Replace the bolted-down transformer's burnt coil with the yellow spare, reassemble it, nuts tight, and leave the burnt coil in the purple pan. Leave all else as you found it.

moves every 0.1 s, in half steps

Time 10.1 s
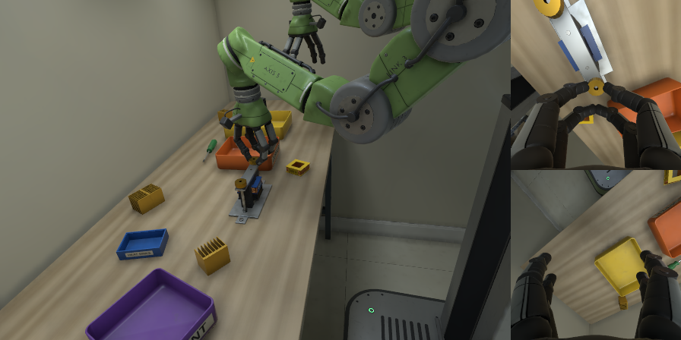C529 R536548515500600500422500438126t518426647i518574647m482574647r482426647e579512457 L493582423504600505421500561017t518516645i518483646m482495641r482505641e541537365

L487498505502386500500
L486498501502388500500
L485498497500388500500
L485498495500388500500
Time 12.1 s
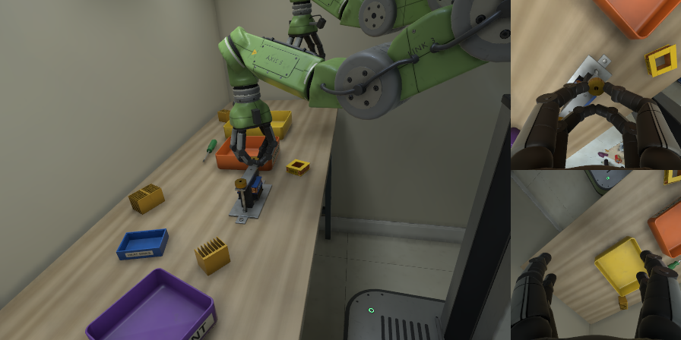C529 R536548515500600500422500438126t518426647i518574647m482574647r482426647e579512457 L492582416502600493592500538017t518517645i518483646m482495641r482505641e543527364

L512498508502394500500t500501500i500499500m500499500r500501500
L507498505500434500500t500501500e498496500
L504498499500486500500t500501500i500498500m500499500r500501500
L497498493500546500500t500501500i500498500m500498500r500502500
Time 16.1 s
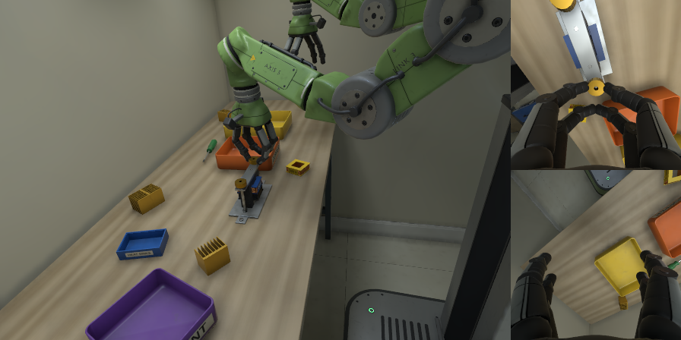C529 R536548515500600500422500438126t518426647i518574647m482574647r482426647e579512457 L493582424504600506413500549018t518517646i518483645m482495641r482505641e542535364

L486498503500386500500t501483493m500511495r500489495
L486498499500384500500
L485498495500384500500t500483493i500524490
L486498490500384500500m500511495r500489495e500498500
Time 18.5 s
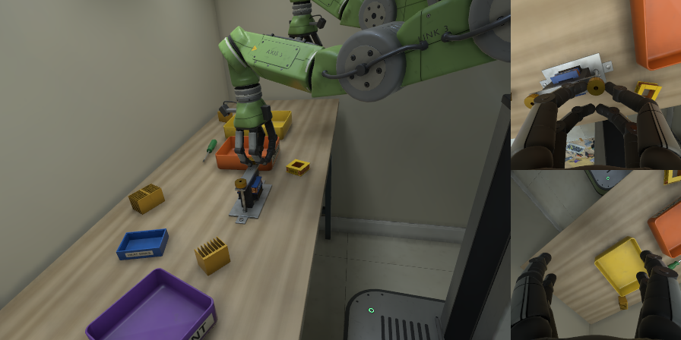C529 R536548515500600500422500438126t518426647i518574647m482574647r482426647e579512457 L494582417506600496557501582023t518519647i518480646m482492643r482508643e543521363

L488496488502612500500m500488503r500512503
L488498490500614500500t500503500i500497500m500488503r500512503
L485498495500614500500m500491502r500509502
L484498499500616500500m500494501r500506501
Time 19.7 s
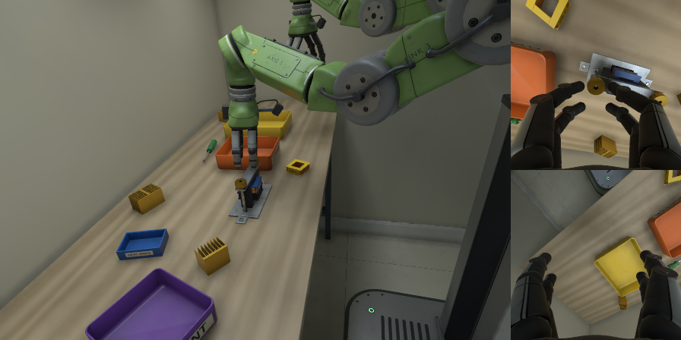C529 R536548515500600500422500438126t518426647i518574647m482574647r482426647e579512457 L486582421493600501485500401033t518524647i518475646m482476647r482524647e542530364

L508498513500616500500
L510500510500614500500
L514500508500614500500
L516498507500616500500
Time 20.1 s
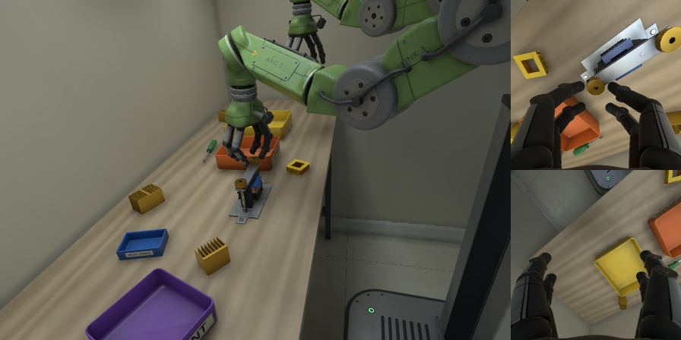C529 R536548515500600500422500438126t518426647i518574647m482574647r482426647e579512457 L488582424496600506414500448033t518524647i518475646m482476647r482524647e542532364

L517498503500616500500
L518498499500614500500
L517500495500614500500
L517500491500616500500
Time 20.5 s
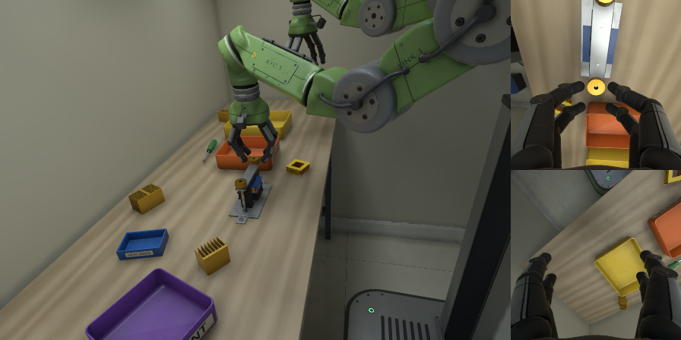C529 R536548515500600500422500438126t518426647i518574647m482574647r482426647e579512457 L492582424502600506406500533033t518524647i518475646m482476647r482524647e542533364

L514500489500614500500
L514502485500614500500t500497500i500502500m500503500r500497500
L509500484500614500500t500491500i500508500m500508500r500492500
L507500482500608500500t500494500i500506500m500505500r500495500
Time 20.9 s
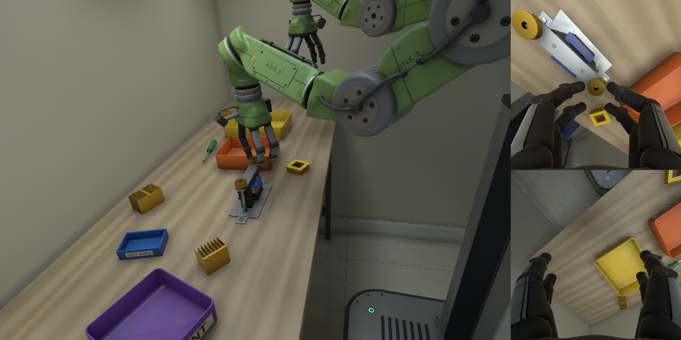C529 R536548515500600500422500438126t518426647i518574647m482574647r482426647e579512457 L494582421506600502465500594028t518521647i518478646m482479647r482521647e542534364

L504498489500566500500t500495498i500508498m500508498r500492498
L501498494500522500500t500490496i500516494m500516494r500484494
Lt500483493i500524490m500523490r500477490
L502498498i500523490m500519491r500481491
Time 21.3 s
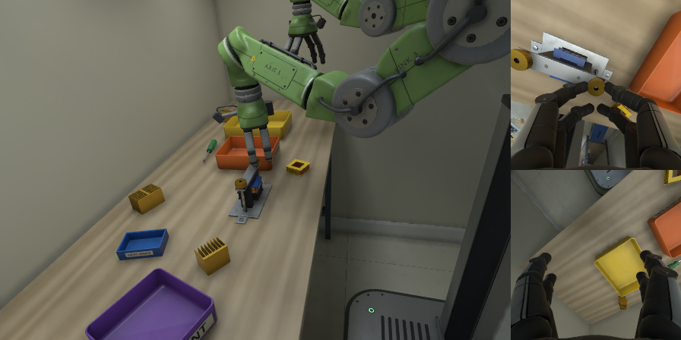C529 R536548515500600500422500438126t518426647i518574647m482574647r482426647e579512457 L495582420507600500494500600019t518518646i518483646m482494642r482506642e542535364

L502498500500492500500t500482493i500524490m500513494
L499498504500450500500r500488495
L498498511500406500500
L494498511500388500500
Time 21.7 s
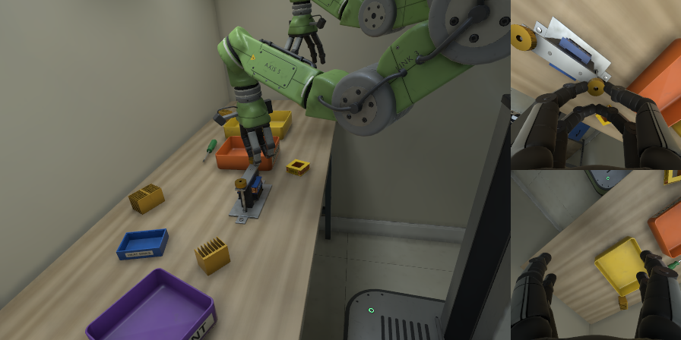C529 R536548515500600500422500438126t518426647i518574647m482574647r482426647e579512457 L494582422506600503458500591018t518517646i518483646m482495642r482506642e542534364

L490498510500384500500
L489498508500384500500
L487498505500384500500
L484498501500384502500
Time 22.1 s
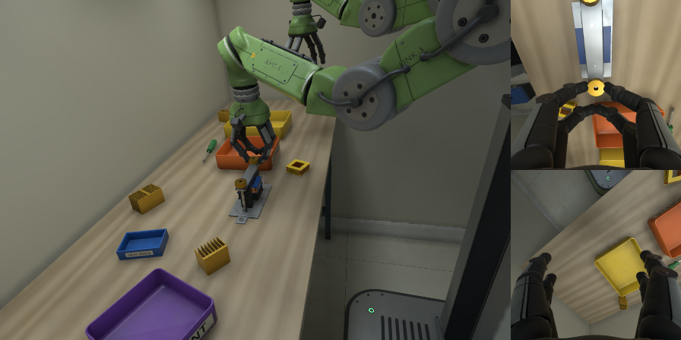C529 R536548515500600500422500438126t518426647i518574647m482574647r482426647e579512457 L491582424502600506403501526018t518517646i518482646m482494642r482505642e542532364

L486498499500384502500
L485498495502384500500
L486498490502384500500
L488498488500384500500e500496500
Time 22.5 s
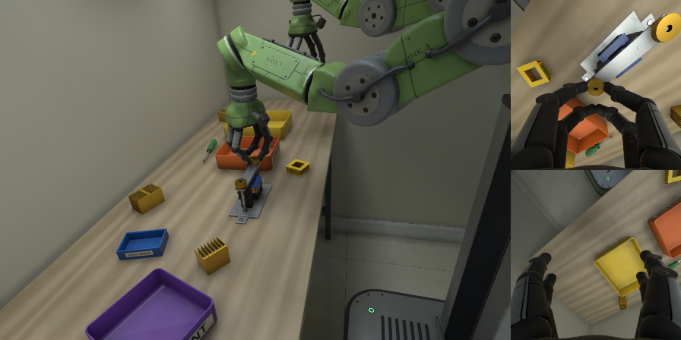C529 R536548515500600500422500438126t518426647i518574647m482574647r482426647e579512457 L488582423496600506419500442018t518516646i518482646m482494642r482505642e542530364

L491498485500384500500e498498502
L493498483500384500500
L497498482500384500500
L501498482500384500500
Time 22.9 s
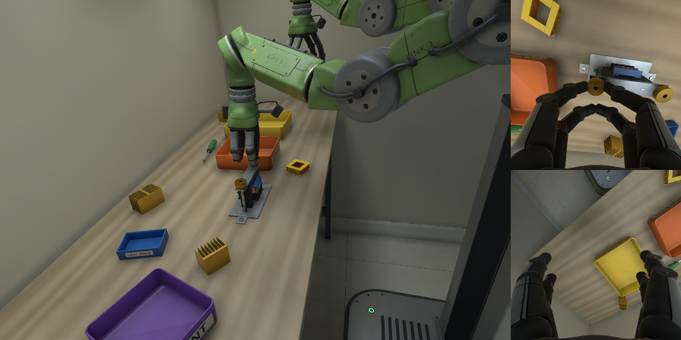C529 R536548515500600500422500438126t518426647i518574647m482574647r482426647e579512457 L486582421493600501483500402018t518517646i518482646m482494642r482505642e542528364

L505498483500384500500
L507498482500384500500
L509498484500384500500
L514498487500382500500
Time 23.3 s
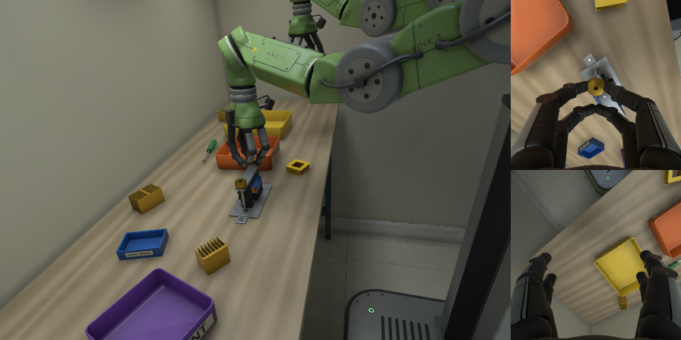C529 R536548515500600500422500438126t518426647i518574647m482574647r482426647e579512457 L487582417495600495565500424018t518517646i518483646m482494642r482505642e543524363

L516498489500382500500
L517498493500384500500e500486500
L518500497500384500500e498490500
L516500501500384500500
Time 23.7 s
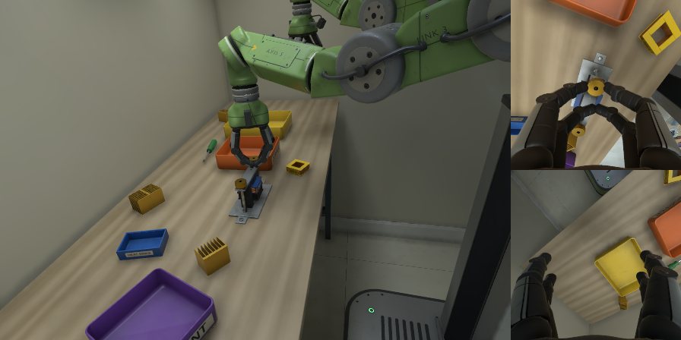C529 R536548515500600500422500438126t518426647i518574647m482574647r482426647e579512457 L491582416501600493599500513018t518517646i518483646m482494642r482505642e543521363

L515498503500384500500t500487495i500519493m500509496r500491496
L514498508500384500500t500496499i500507498m500503499r500497499
L512500508500392500500t500501500i500499500m500499500r500501500
L507500505500432500500t500501500i500499500m500499500r500501500
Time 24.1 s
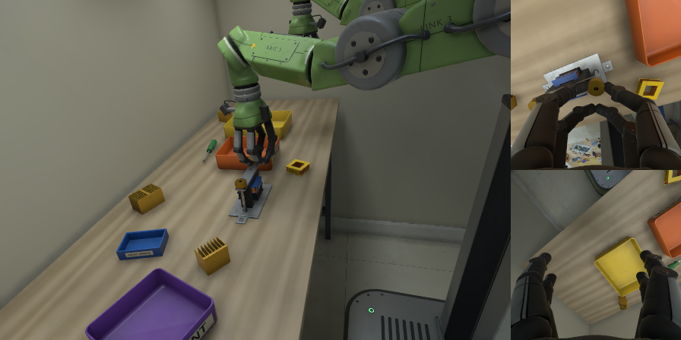C529 R536548515500600500422500438126t518426647i518574647m482574647r482426647e579512457 L494582418506600496555500583020t518518647i518482647m482493643r482506643e543516363

L502500500500484500500t500501500i500498500m500498500r500502500
L497498493502544502500t500502500i500498500m500498500r500502500
L493498487502592500500t500505500i500494500m500492501r500508501
L489496486500612500500t500506499m500488502r500512502e498520500
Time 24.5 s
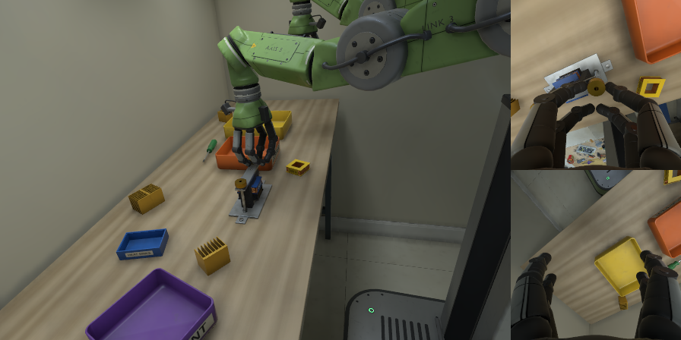C529 R536548515500600500422500438126t518426647i518574647m482574647r482426647e579512457 L493582417505600495574500567026t518521647i518479647m482490643r482509643e543517363

L486496490500614502500t500504500i500497500m500488503r500512503
L487498494500614500500t500501500m500491502r500509502
L485498497500616500500m500495502r500506502
L484500501500616500500m500497501
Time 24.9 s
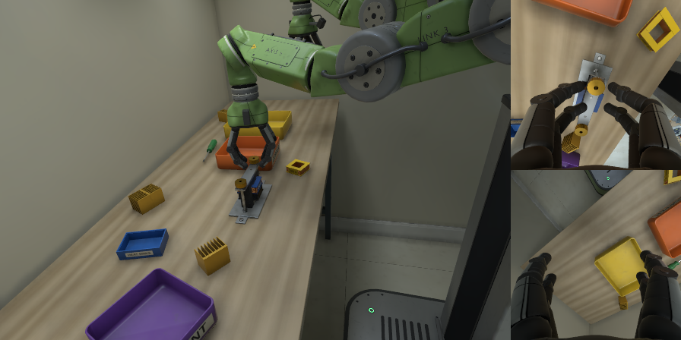C529 R536548515500600500422500438126t518426647i518574647m482574647r482426647e579512457 L490581415500600493600500497033t518525647i518476647m482479646r482521646e543521363

L485498505500614500500
L487498507500614502500r500501500
L490498510500616502500m500499500
L494500513500616500500
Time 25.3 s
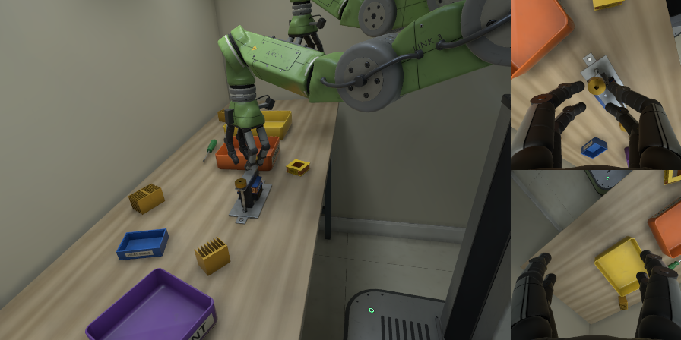C529 R536548515500600500422500438126t518426647i518574647m482574647r482426647e579512457 L487582417494600496562500421033t518525647i518476647m482477646r482523647e543525363

L498500513500614500500
L501498514500614500500
L503498516500616500500
L507500513500616500500
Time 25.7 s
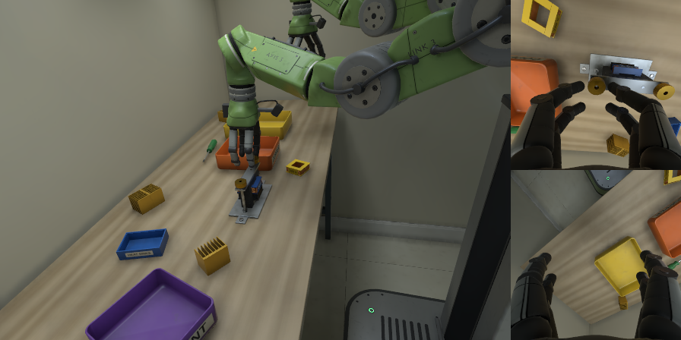C529 R536548515500600500422500438126t518426647i518574647m482574647r482426647e579512457 L486581421494600502469500405033t518525647i518476647m482476646r482524647e542527364

L510500510500614500500
L512498510500614500500
L516498507500616500500
L519498503500616500500
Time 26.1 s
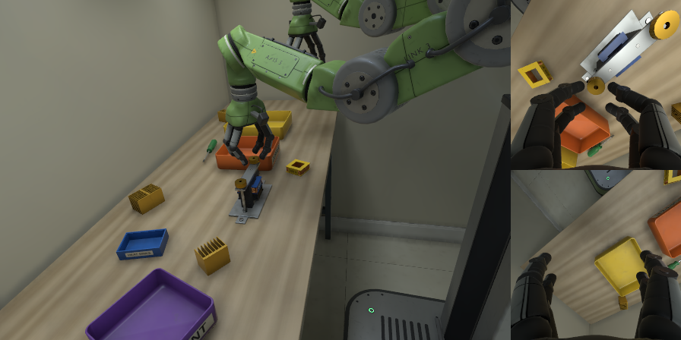C529 R536548515500600500422500438126t518426647i518574647m482574647r482426647e579512457 L488582424497600506412500453033t518525647i518476647m482476646r482524647e542529364

L518498499502614500500
L517500495502614500500
L515500493500614500500
L516502489500614500500
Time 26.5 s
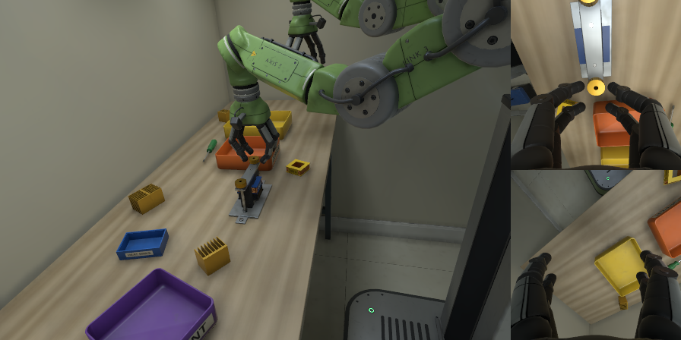C529 R536548515500600500422500438126t518426647i518574647m482574647r482426647e579512457 L492582424503600506412500548033t518525647i518476647m482476646r482524647e542531364

L514500487500616500500t500497500i500503500m500502500r500497500
L509500484500614500500t500491500i500508500m500508500r500492500
L507500484500606500500t500496500i500503500m500503500r500498500
L504500487500566500500t500494498i500509498m500509498r500492498
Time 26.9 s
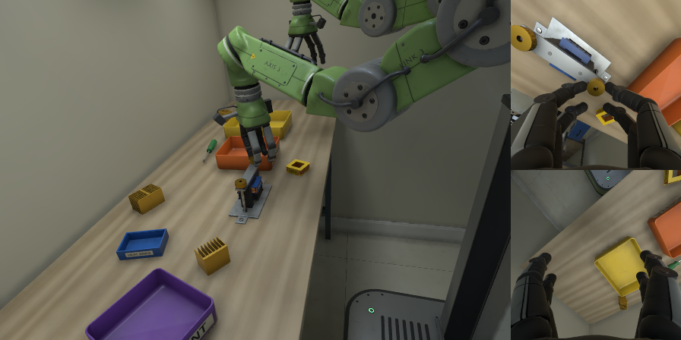C529 R536548515500600500422500438126t518426647i518574647m482574647r482426647e579512457 L495582421507600501478500598022t518519647i518480647m482481647r482519647e542532364

L503498493500524500500t500489496i500517494m500517494r500483494
L502498498t500482492i500525489m500524489r500475489
Lm500519491
Lt500482492i500525489r500487494e498516500
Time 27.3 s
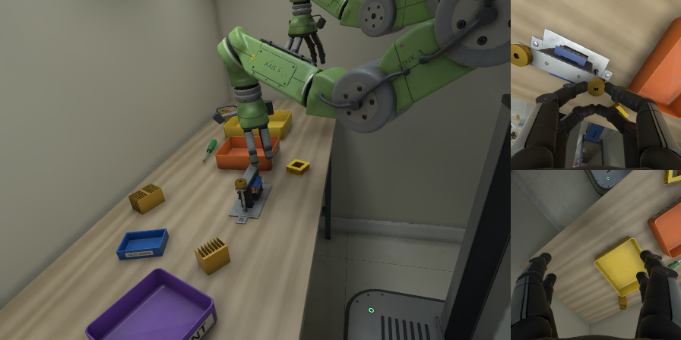C529 R536548515500600500422500438126t518426647i518574647m482574647r482426647e579512457 L495582420507600500489500599019t518517646i518483646m482494641r482505642e542533364

Lt500483493m500512495r500488495
L500496502500474500500
L498496509500426500500
Re498498500 L494498511500394502500e500500500
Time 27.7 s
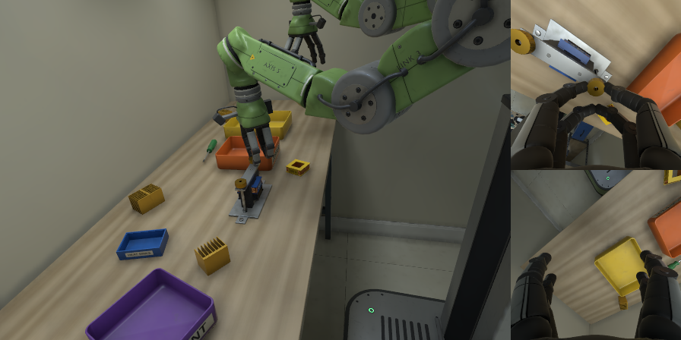C529 R536548515500600500422500438126t518426647i518574647m482574647r482426647e579512457 L495582421507600501473501596018t518517646i518482646m482494642r482505642e542533364

L492498512500386502500
L489496508500384500500
L487498507502384500500
L484498503500384502500
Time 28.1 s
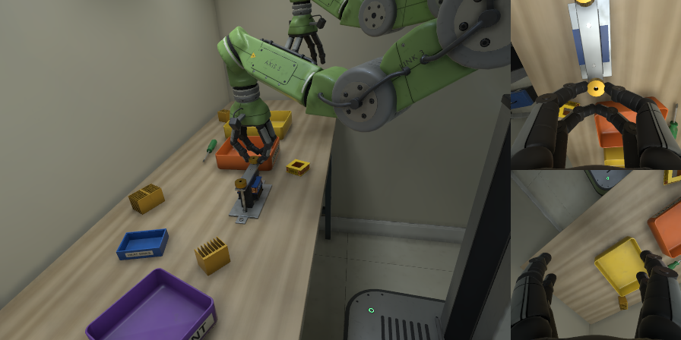C529 R536548515500600500422500438126t518426647i518574647m482574647r482426647e579512457 L492582424503600507405500531018t518517646i518483646m482494642r482505642e542532364

L486496499500384500500
L485498495500386500500
L484498493500386500500
L488496488500384500500
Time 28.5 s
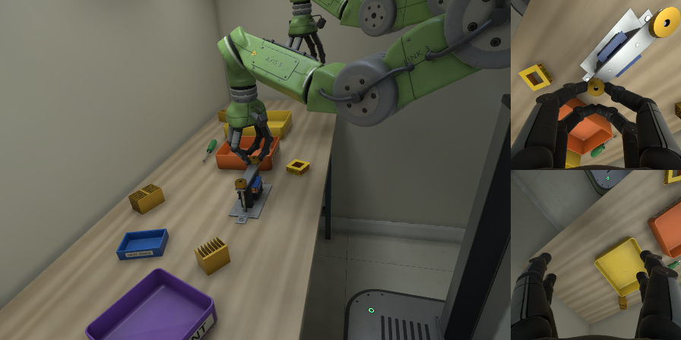C529 R536548515500600500422500438126t518426647i518574647m482574647r482426647e579512457 L488582424497600506415500447018t518517646i518483646m482494642r482505642e542530364

L489498486500384502500
L493498483500384502500
L497498482500384500500
L499498482500384500500
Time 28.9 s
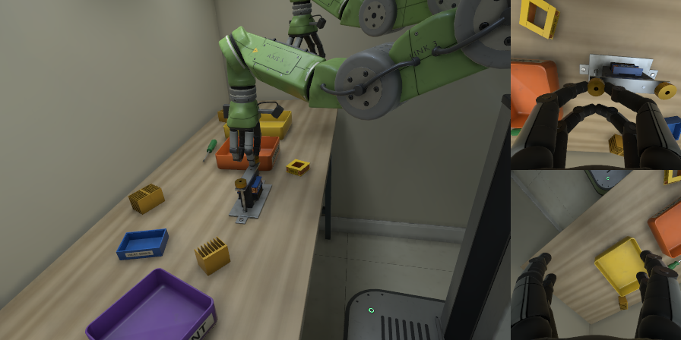C529 R536548515500600500422500438126t518426647i518574647m482574647r482426647e579512457 L486582421493600502477500403018t518517646i518483646m482494642r482505642e543527364

L503498481500384500500
L507498482500384500500
L509498484500384500500
L512498486500384500500
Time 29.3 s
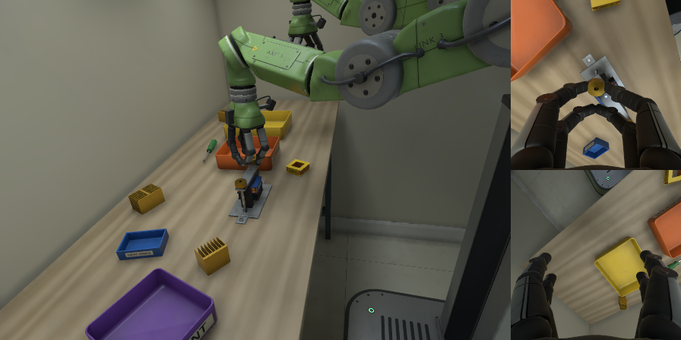C529 R536548515500600500422500438126t518426647i518574647m482574647r482426647e579512457 L487582417494600495560500420018t518517646i518483646m482494642r482505642e543523363

L514498489502384500500
L517498493502384500500
L517498495500384500500
L518498499500384500500
